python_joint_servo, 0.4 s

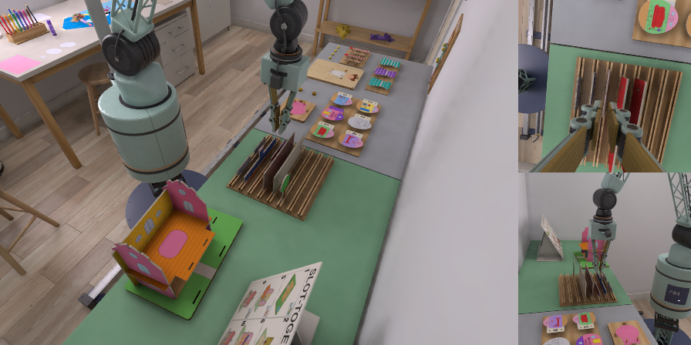R joints 52 23 131 -3 26 -79, 355 -435 156, -2 -1 -100, 50 -87 0, 12. Torso joints 72. Base. Camera -133 -1080 790, 37 57 -73, 85 -52 2
arm.servo_j([0.914, 0.409, 2.283, -0.059, 0.456, -1.386])
arm.gripper.move(0.012)
torso.move(0.072)
base.move(0.000, 0.000, 0.000)

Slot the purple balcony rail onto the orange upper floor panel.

arm.servo_j([0.914, 0.431, 2.293, 0.004, 0.414, -1.442])
